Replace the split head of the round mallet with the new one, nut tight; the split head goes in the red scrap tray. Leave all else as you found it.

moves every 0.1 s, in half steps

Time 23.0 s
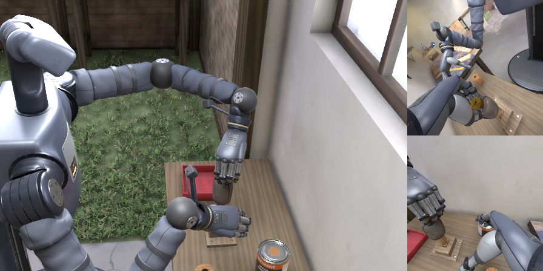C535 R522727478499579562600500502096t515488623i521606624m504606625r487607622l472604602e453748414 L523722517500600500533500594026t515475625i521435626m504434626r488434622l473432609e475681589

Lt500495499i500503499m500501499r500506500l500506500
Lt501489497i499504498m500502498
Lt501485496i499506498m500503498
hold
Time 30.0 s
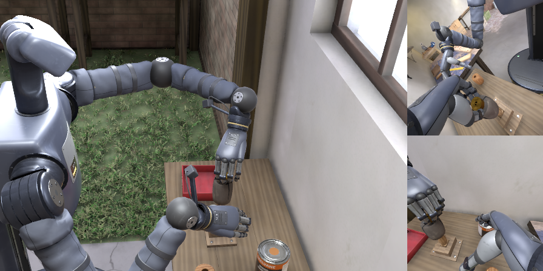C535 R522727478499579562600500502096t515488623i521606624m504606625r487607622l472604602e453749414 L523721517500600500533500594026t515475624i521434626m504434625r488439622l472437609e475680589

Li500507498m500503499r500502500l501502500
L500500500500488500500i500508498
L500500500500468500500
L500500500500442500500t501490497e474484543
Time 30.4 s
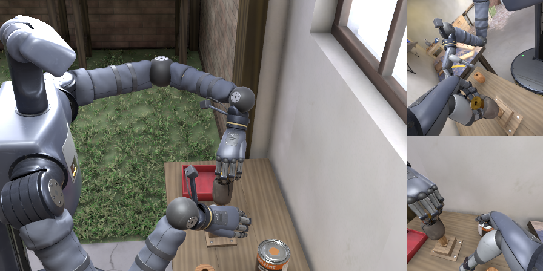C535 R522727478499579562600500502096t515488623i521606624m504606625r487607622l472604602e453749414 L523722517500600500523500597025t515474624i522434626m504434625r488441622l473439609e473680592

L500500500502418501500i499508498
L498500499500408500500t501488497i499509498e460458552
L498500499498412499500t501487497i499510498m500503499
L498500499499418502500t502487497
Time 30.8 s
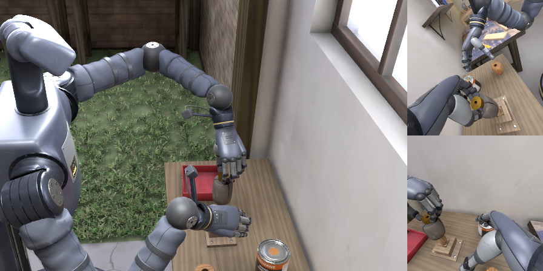C535 R522727478499579562600500502096t515488623i521606624m504606625r487607622l472604602e453748414 L523722517501600500460500592024t514474624i521434626m504434625r488441622l473439609e466671602

L499500497499424502500e488450505
L501500498500426500500i499510497e498444490
L501500498500426500500
L501500498500420500500
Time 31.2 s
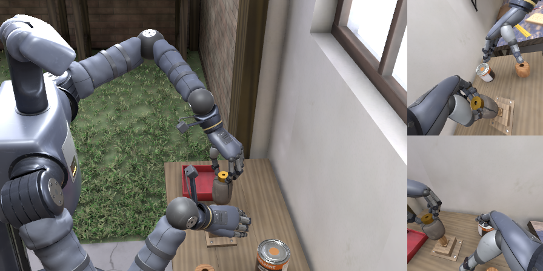C535 R522727478499579562600500502096t515488623i521606624m504606625r487607622l472604602e453748414 L523721516500600500418500557024t514474624i521434626m503434625r488441622l473439609e465661601

L501500498501414503500e525474459
L501500498501408503500
L501500498502400501500
L501500498500396500500e544484417
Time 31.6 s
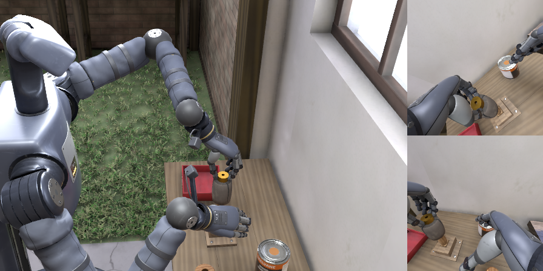C535 R522727478499579562600500502096t515488623i521606624m504606625r487607622l472604602e453748414 L523721516500600500400500492024t515474624i521434626m503434625r488441622l473439609e472657590

L503502499500394500500
L502502501501392503500e540500408
L500500500501392503500
L498502499501394503500e528510413
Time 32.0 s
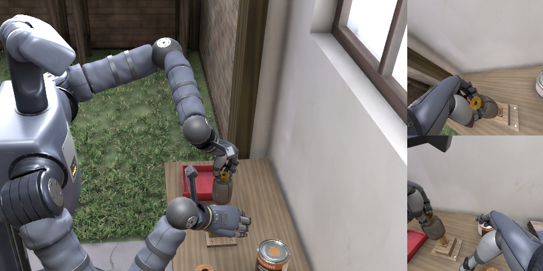C535 R522727478499579562600500502096t515488623i521606624m504606625r487607622l472604602e453748414 L524721517501600500437500423024t515474624i521434626m503434625r488441622l473439609e480657571

L498502499500394504500e516484412
L498502499501404503500e505464415
L499500497502424501500e500476437
L499500497499450502500e501492462
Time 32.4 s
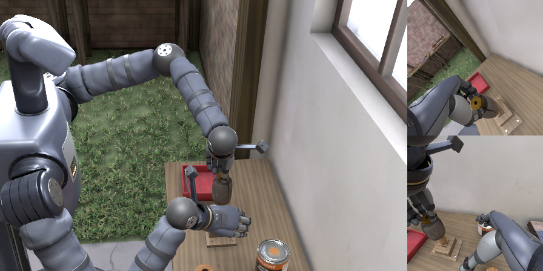C535 R522727478499579562600500502096t515488623i521606624m504606625r487607622l472604602e453748414 L524721516500600501501501400024t515474624i521434626m503434625r488441622l473439609e482652555

L500502500499478502500
hold
hold
Lt503490498i500508498
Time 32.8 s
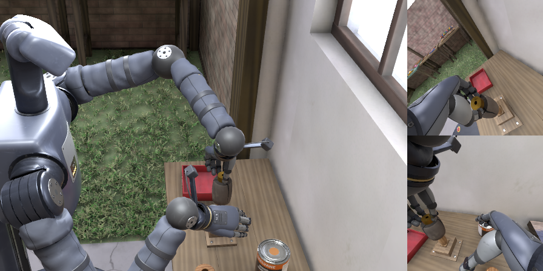C535 R522727478499579562600500502096t515488623i521606624m504606625r487607622l472604602e453748414 L524721517500600500511501401024t515474624i521434626m503434625r488441622l473439609e482652553

L500500500498504499500t501496499i500503499m500501500
L500500500498508499500t500501500i500499500m500499500r500499500l500499500
L500502500500514500500t499502500i500498500m500498500r500498500l500498500
L500500500500530500500t499503500i500497500m500496500r500496500l500496500
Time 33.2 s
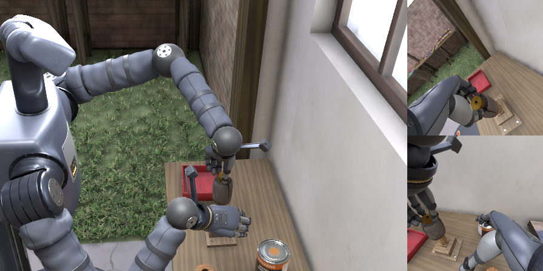C535 R522727478499579562600500502096t515488623i521606624m504606625r487607622l472604602e453748414 L524722516500600500502500400028t515476624i521432626m503433625r488440622l473438609e482652553

L500500500500548500500t499504500i500496500m500495500r500495500l500495500
L500498500498572499500t500504500i500494499m500495500r500488500l500489500e485472537
L500500500498592499500r500489500l500489500
L498498499500602500500i500498499
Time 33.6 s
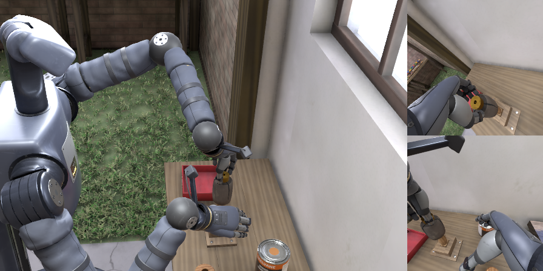C535 R522727478499579562600500502096t515488623i521606624m504606625r487607622l472604602e453748414 L524722516500600500446500416037t515480624i521426625m503428625r488428622l473426610e479647562

L498498499500604500500e473482576
L498498499498604499500i500501500
L497500501498602499500e465500590
L497500501498602499500
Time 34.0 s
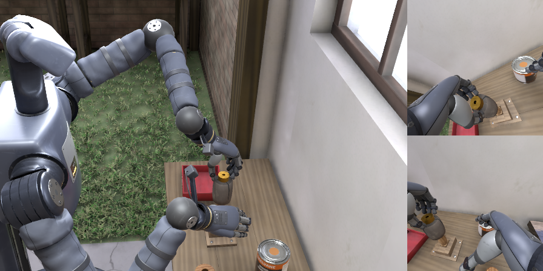C535 R522727478499579562600500502096t515488623i521606624m504606625r487607622l472604602e453748414 L523721516500600500402500478038t515480624i521427625m503428625r488426622l473425609e472645580

L499500502498602499500t500499500e462516584
L499500502498594499500
L501500503498584499500e471510548
L499500502500576500500m501499500
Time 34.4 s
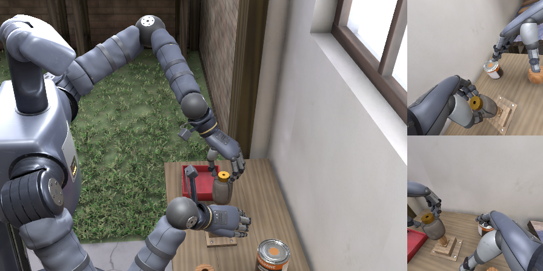C535 R522727478499579562600500502096t515488623i521606624m504606625r487607622l472604602e453748414 L523721516500600500411500546037t515479624i521427625m503428625r488426622l473425609e465648594

L502498501498568499500
L502500501498566499500
L503500504500566500500e504572527
L501500503500572500500e511602523
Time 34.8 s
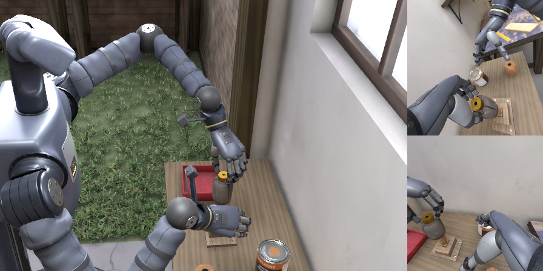C535 R522727478499579562600500502096t515488623i521606624m504606625r487607622l472604602e453748414 L523721516500600500444500583037t515479624i521427625m504427625r488426622l473425609e464657600

L501502503500576500500e517610506
L500502504500584500500e527602482
L499500502500594500500
L500500500499590497500
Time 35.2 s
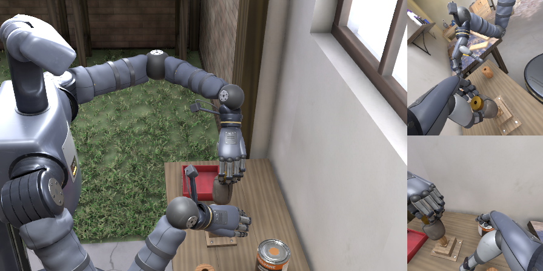C535 R522727478499579562600500502096t515488623i521606624m504606625r487607622l472604602e453748414 L523721517499600500505500600037t515479624i521427625m504427625r488426622l473425609e470677597

L501500498499572497500
L500500500500546500500
L500498500500520500500
hold
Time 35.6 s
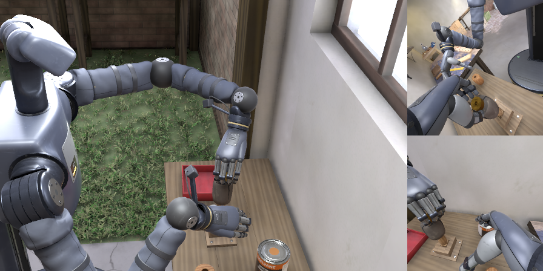C535 R522727478499579562600500502096t515488623i521606624m504606625r487607622l472604602e453748414 L523721517500600500533500594037t515479624i521427625m504427625r488426622l473425609e475680589

hold
L500500500
Lt500496500i500504500m500505500r500505500l500504500
hold
Lt500496500r500505500l500504500
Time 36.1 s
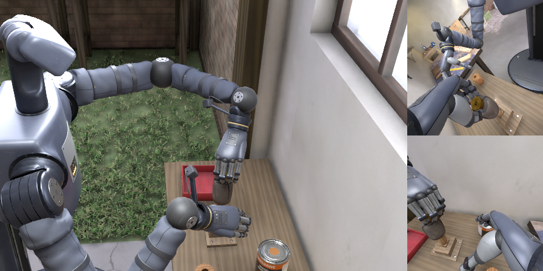C535 R522727478499579562600500502096t515488623i521606624m504606625r487607622l472604602e453748414 L523721517500600500533500594030t515476624i521430625m504431625r488431622l473428609e475680589

Lt500497500i500504500m500505500r500505500l500504500
L500500500t500497500m500505500r500505500l500505500
Lt500501500i500504500r500505500l500505500
Li500504500m499500500r500506500l500505500
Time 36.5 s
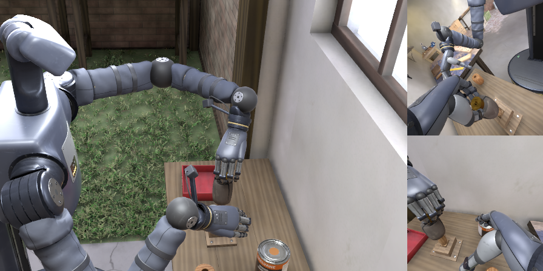C535 R522727478499579562600500502096t515488623i521606624m504606625r487607622l472604602e453748414 L523721517500600500533500594027t515476624i521434625m504434626r488436622l473433609e475680589

Li500504500m500499500r500505500l500505500
Lt500497500i500499500m500501500r500502500
Lt501493499i499501499m500503499
hold
Lt500494499i500503499
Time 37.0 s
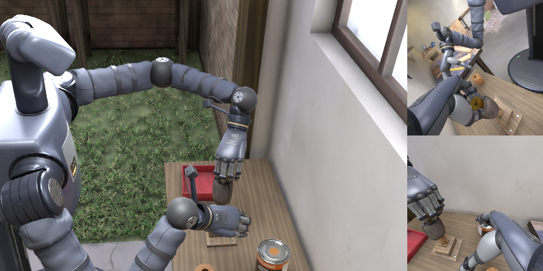C535 R522727478499579562600500502096t515488623i521606624m504606625r487607622l472604602e453748414 L523721517500600500533500594025t515475624i521434625m504434626r488439622l473438609e475680589

L500500500500490500500t500494499i500504499m500503499
L500500500500468500500t500492498i500505499
L500500500500440500500m500504499e473486545
L500500500502416501500t500491498i500505499r500501500
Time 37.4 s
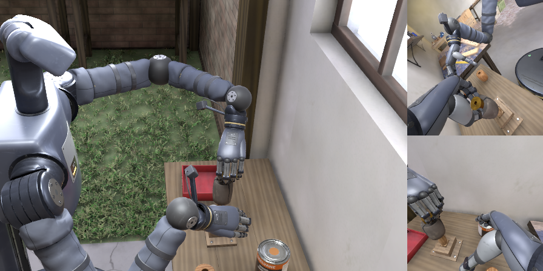C535 R522727478499579562600500502096t515488623i521606624m504606625r487607622l472604602e453748414 L523721517500600500510500600024t515474624i521435625m504434625r488439622l473438609e472679594

L500500500500408500500t501491498m500505499e460456552
L498500499500414500500t501489498i500506499
L498500499500420500500t501488497m501506498
L499500497500422500500
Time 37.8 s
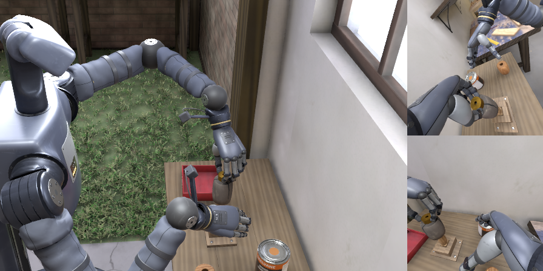C535 R521727478499579562600500502096t515488623i521606624m504606625r487607622l472604602e453748414 L523721517500600501448500585024t515474624i522435625m504434626r488440622l473438609e465669602

L501500498499424502500i499506498e496448494
L501500498499426502500
L501500498500420500500
L501500498502412501500e525474459
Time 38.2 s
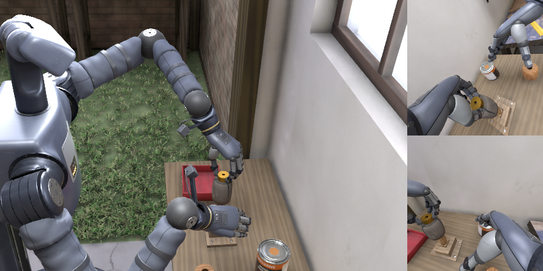C535 R522727478499579562600500502096t515488623i521606624m504606625r487607622l472604602e453748414 L523721516500600500410500543024t515474624i521435625m504435626r488440622l473438609e466661599

L503500499502404501500
L503500499500398500500
L501500498500394500500e544484417
L500500500501392503500
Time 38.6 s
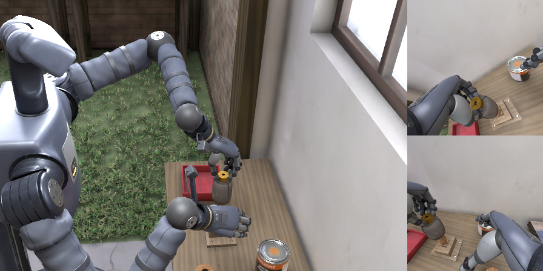C535 R522727478499579562600500502096t515488623i521606624m504606625r487607622l472604602e453749415 L524721516501600499405500470024t515474624i521435625m504435626r488440622l473438609e474656585

L500500500501392503500
L500502500501394503500e534508412
L500502500501394503500e525496412
L498502499501394503500e515478409
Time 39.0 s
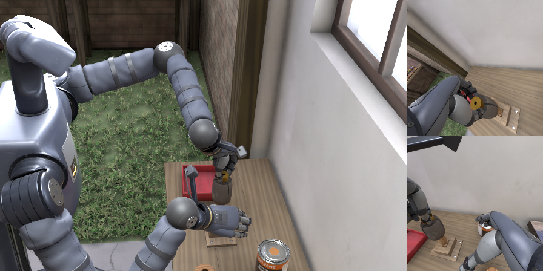C535 R522727478499579562600500502096t515488623i521606624m504606625r487607622l472604602e453748414 L524721517500600500455500411024t515474624i521435625m504435625r488440622l473438609e481656566

L498502499501406503500e505470420
L498500499502428501500e502482443
L500500500500454500500e501494467
hold
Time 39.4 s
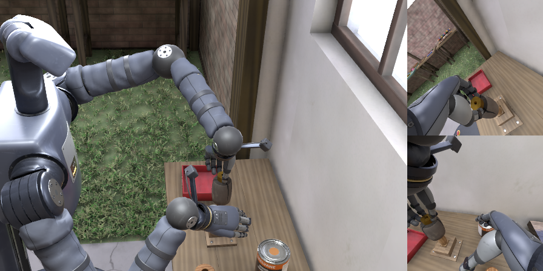C535 R522727478499579562600500502096t515488623i521606624m504606625r487607622l472604602e453748414 L524721517500600500509500400024t515474624i521435625m504435625r488440622l473438609e482652553

L500500500500496500500
hold
hold
Lt500494499i500503499m500503499
